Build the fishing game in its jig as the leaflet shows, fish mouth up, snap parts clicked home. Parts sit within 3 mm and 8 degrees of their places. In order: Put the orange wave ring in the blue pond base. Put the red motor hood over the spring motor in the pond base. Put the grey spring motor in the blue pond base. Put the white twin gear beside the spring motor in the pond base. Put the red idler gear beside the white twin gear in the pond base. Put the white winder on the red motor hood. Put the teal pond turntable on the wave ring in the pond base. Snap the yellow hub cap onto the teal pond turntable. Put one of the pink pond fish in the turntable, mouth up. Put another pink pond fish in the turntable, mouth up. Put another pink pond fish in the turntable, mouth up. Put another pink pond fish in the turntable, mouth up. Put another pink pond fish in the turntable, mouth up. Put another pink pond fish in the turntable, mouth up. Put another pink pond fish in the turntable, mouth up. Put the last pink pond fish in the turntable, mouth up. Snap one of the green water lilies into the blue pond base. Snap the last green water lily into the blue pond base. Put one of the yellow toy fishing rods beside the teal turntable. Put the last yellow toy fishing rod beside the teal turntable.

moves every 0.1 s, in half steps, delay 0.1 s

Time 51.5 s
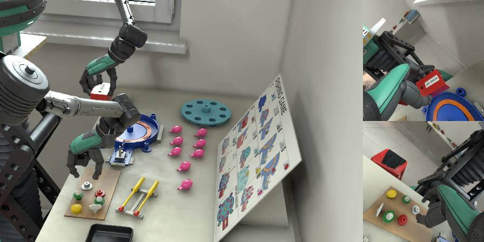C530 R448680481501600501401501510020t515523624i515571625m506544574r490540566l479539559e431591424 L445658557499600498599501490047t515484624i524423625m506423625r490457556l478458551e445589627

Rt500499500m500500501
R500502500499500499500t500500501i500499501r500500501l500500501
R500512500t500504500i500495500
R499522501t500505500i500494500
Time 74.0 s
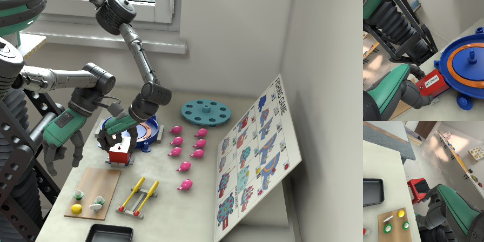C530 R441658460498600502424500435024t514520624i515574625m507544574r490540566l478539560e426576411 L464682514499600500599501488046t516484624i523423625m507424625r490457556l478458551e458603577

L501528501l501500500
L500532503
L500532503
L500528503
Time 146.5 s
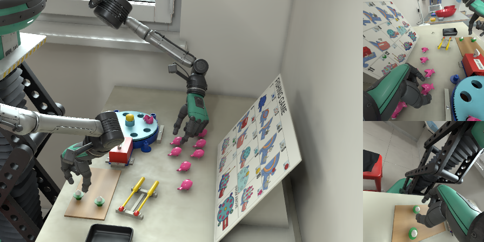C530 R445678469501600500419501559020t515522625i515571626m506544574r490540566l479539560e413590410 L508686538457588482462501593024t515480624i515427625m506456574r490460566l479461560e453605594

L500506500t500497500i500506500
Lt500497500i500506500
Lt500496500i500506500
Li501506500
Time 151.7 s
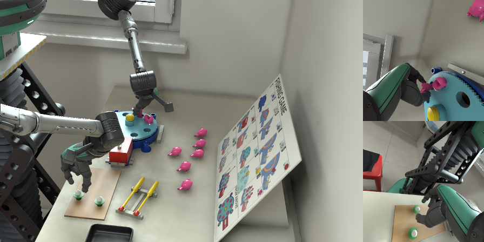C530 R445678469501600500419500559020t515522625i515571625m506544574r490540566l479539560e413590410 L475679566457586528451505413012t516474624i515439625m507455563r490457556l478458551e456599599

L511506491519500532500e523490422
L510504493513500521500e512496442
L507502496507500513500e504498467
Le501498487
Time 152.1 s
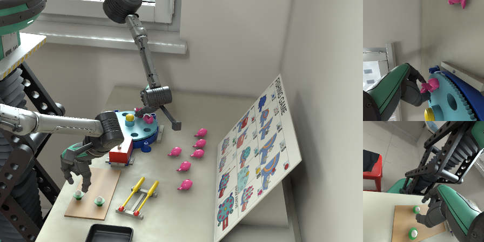C530 R445678469501600500419500559020t515522625i515571626m506544574r490540566l479539560e413590410 L477679565438568540450505414012t516474624i515439625m507455563r490457556l478458551e461597584

hold
hold
hold
R500482500 L500500500t500492498i501507498
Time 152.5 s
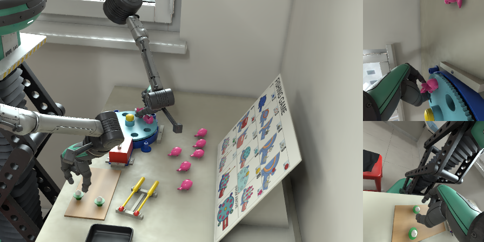C530 R445678469501600500419501559020t515522625i515571626m506544574r490540566l479539560e413590410 L477679565436566541450505414012t516474624i515439625m507455563r490457556l478458551e462596583

R500470500 L500502500t500497499i500502499e501496496
R500488500 Lt500501500i500499500e503494494
R499514501 Li500499500
R499522501 Lt500502500i500498500
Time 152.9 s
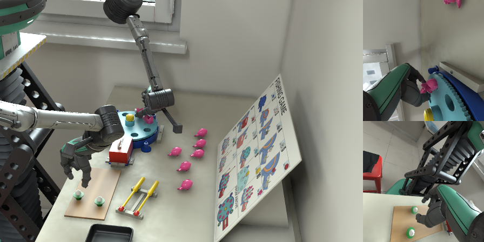C530 R445675469501600501419501559020t515522625i515571626m506544574r490540566l479539560e412588409 L477680565436566540450505414014t515475624i515437625m507455563r490457556l478458551e462596582

R499514501 L500498500t500502500i500498500
R500506500 L506488497t500506500i500493500m500500502r500501501l500501501e508488497
L514474491500502500500t500510500i500487500r500500503l501502503e517474494
L532458484492510500500t500507500m500502507r500501504l501502505e527452496
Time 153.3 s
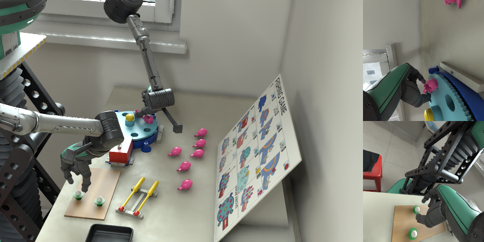C530 R445678469501600500419500559020t515522625i515571626m506544574r490540566l479539560e413590410 L477680565436566541450505414017t515477624i515435625m507455563r490457556l478459551e463595582

L546448478484520502500t500503500m500502508r500502507l500500504e531436503
L552456481475534500500m499501508l500500502e528434520
L547476487466546500500r500501505l500500502e519446541
L544488490462552502500r500500502
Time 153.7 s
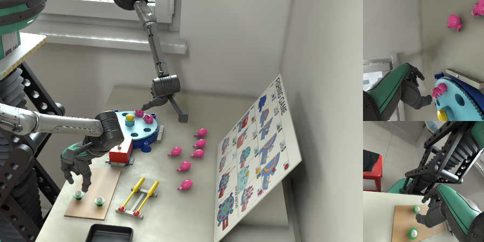C530 R445678469501600501419500559020t515522625i515571626m506544574r490540566l479539560e413590410 L486670561442570542438496422030t515484624i515423625m507457572r490460563l478460556e468583583

L545492491462554502500m500500501l500500502
L547494490460554500500r500500501
L547494490460554500500l500500502
L547496490460552500500l501500501
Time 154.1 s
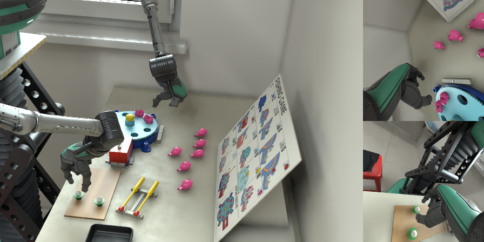C530 R445678469501600500419501559020t515522625i515571626m506544574r490540566l479539560e413590410 L496669559457581540414478454030t515484624i515423625m506457574r490460566l478460558e469575595

L548500491460552500500
L549502493460552500500
L548502494460552500500
L548504494460552500500
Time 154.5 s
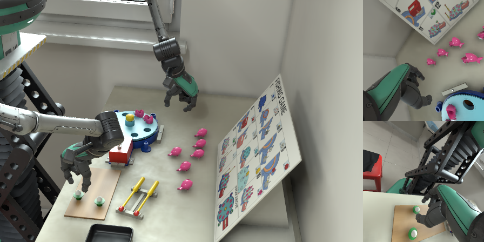C530 R445678469501600501419500559020t515522625i515571626m506544574r490540566l479539560e413590410 L506669556470591530405469497030t515484624i515423625m506457574r490460566l479460559e466571607

L548508494460552500500
L547512495462550502500
L544514495463548500500
L541518495466542500500
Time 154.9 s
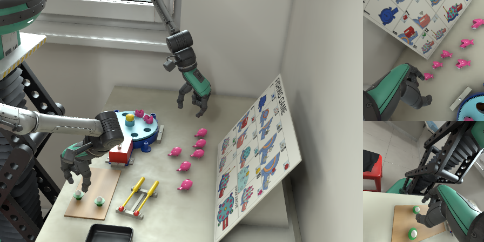C530 R445678469501600500419501559020t515522625i515571626m506544574r490540566l479539560e413590410 L516671554477596514413473541030t515484624i515423625m506457574r490460566l479460559e462571615

L535522495469538500500
L531526497470538499500
L525532500470540499500
L518538501470540499500
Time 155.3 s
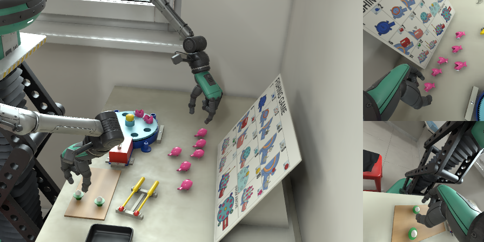C530 R445678469501600500419501559020t515522625i515571626m506544574r490540566l479539560e413590410 L524675552478598498429485569030t515484624i515423625m506457574r490460566l479460559e460580613

L508532500476532499500
L501520499484522499500
L500508500492512500500
L499504501
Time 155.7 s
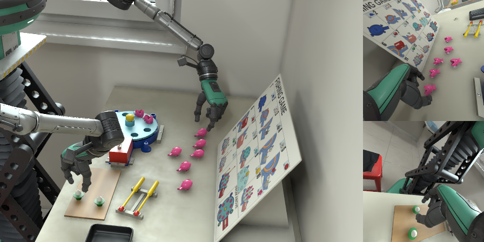C530 R445678469501600500419501559020t515522625i515571626m506544574r490540566l479539560e413590410 L526681552477596487446499584030t515484624i515423625m506457574r490460566l479460559e459592603

L499502501499502499500
hold
hold
hold
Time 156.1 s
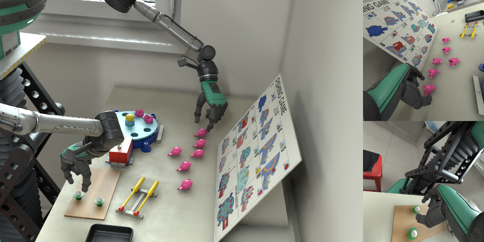C530 R445678469501600500419501559020t515522625i515571626m506544574r490540566l479539560e413590410 L526682552477596485448501586030t515484624i515423625m506457574r490460566l479460559e459594601

L503510500501498501500t500495500i500504500
L503522500501494501500
L501530499i500504500
L500530500t500497500i500504500
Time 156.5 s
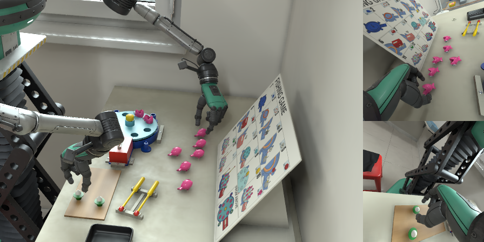C530 R445678469501600500419501559020t515522625i515571626m506544574r490540566l479539560e413590410 L527685552476596485446500584024t515480624i515426625m506457574r490460566l479460559e459595599

L499520499t500497500i500504500
Lt500497500i500504500
Lt500497500i500504500
Lt499497500i499504500
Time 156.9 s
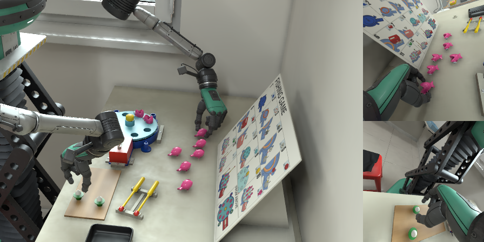C530 R445678469501600500419501559020t515522625i515571625m506544574r490540566l479539560e413590410 L527688551476596485446500584019t516477624i516430625m506457574r490460566l479460559e459597594

Lt499497500i499504500
Lt500497500i500504500
Lt500501500i500502500
Lt501497499i501504499r500500499
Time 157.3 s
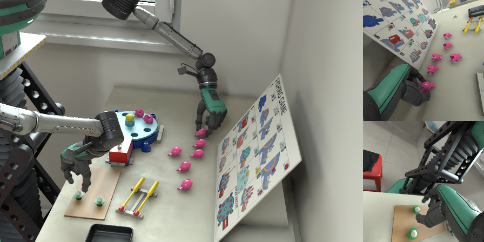C530 R445678469501600500419501559020t515522625i515571625m506544574r490540566l479539560e413590410 L527688551476596485446500584015t515475624i515434626m506457574r490460566l479460559e459597594

Lt501492498i501508498m500500497r500500497l500500498
Lt501488497i501510497
Lm500500497r500500497l501500497
L499498501t500490498i501509498m500500497r500500497
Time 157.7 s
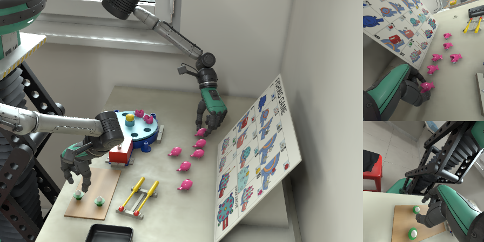C530 R445678469501600500419501559020t515522625i515571625m506544574r490540566l479539560e413590410 L527688551476596485446500584011t516473623i515437625m506457571r490460564l479460557e459597594

L493490499m500500497r500500497l501500498
L484478496501500499500m500500497r500500497l500500498
L470470493506496494500t500490498i501509497m500500497r500500497l500500498
L456470490508492491500
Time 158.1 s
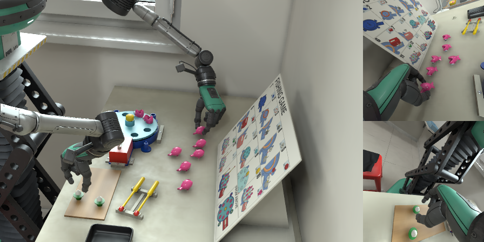C530 R445678469501600501419500559020t515522625i515571626m506544574r490540566l479539560e413590410 L525685551477596486446499584011t515472624i515437625m506456568r490460560l479460554e458595600

L446472486510488490500m500500497r500499497l500499498
L448474482510488490500
L452478483510488490500
L456484485510488490500t501489498m500499498r499499499l500499499
